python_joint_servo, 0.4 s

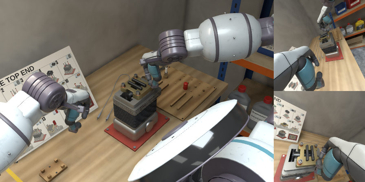R joints 27 116 23 132 82 -74 82, 595 -359 1047, 0 1 -100, 90 -44 -1, 0, tips 29 44 134, 27 72 136, 9 56 78. L joints 133 39 -76 119 90 -69 23, 617 -43 1047, 1 0 -100, -49 87 0, 12, tips 24 -35 134, 26 -81 136, 9 -54 93. Torso joints 290. Base. Camera -30 322 1786, 55 -53 -65, -70 -71 -1
right.servo_j([0.474, 2.032, 0.406, 2.309, 1.428, -1.285, 1.427])
right.gripper.move(0.000)
right.move_thumb(0.029, 0.044, 0.134)
right.move_index(0.027, 0.072, 0.136)
right.move_middle(0.009, 0.056, 0.078)
left.servo_j([2.323, 0.681, -1.320, 2.075, 1.578, -1.210, 0.395])
left.gripper.move(0.012)
left.move_thumb(0.024, -0.035, 0.134)
left.move_index(0.026, -0.081, 0.136)
left.move_middle(0.009, -0.054, 0.093)
torso.move(0.290)
base.move(0.000, 0.000, 0.000)

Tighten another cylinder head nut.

right.servo_j([0.470, 2.036, 0.407, 2.309, 1.428, -1.284, 1.431])
right.gripper.move(0.005)
right.move_thumb(0.030, 0.041, 0.134)
right.move_index(0.026, 0.076, 0.136)
right.move_middle(0.009, 0.056, 0.079)
left.move_thumb(0.024, -0.034, 0.134)
